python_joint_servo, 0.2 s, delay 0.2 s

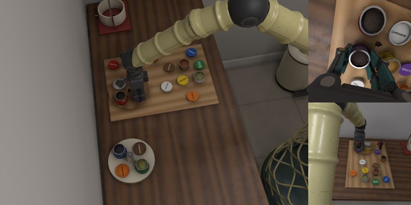R joints 133 14 -23 87 11 -46 -19, 771 -557 61, -1 0 -100, -25 -97 0, 45. Torso joints 598. Base. Camera 974 215 1341, -16 -47 -87, -91 41 -5
arm.servo_j([2.317, 0.239, -0.405, 1.510, 0.193, -0.807, -0.333])
arm.gripper.move(0.045)
torso.move(0.598)
base.move(0.000, 0.000, 0.000)

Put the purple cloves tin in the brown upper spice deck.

arm.servo_j([2.313, 0.240, -0.403, 1.509, 0.193, -0.805, -0.333])
arm.gripper.move(0.032)
